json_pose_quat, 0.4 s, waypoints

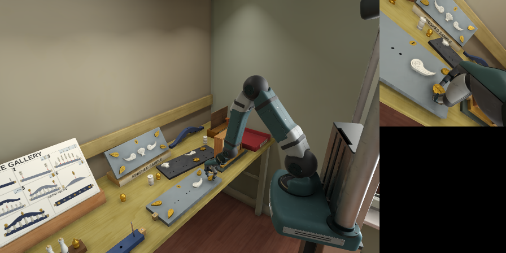R 459 -188 49, 1 1 -100, 88 -48 0, 15, tips 16 25 125, 15 66 125, 7 44 64. Base. Camera 226 802 833, 30 -86 -42, -95 -31 -4
{"arm": {"position": [0.459, -0.188, 0.049], "rotation": [0.004, -0.860, -0.511, -0.007], "gripper": 0.015, "thumb": [0.016, 0.025, 0.125], "index": [0.015, 0.066, 0.125], "middle": [0.007, 0.044, 0.064]}, "base": [0.000, 0.000, 0.000]}

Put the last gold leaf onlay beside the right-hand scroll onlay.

{"arm": {"position": [0.459, -0.188, 0.043], "gripper": 0.001, "thumb": [0.017, 0.032, 0.123], "index": [0.016, 0.059, 0.123]}, "base": [0.001, 0.000, 0.000]}
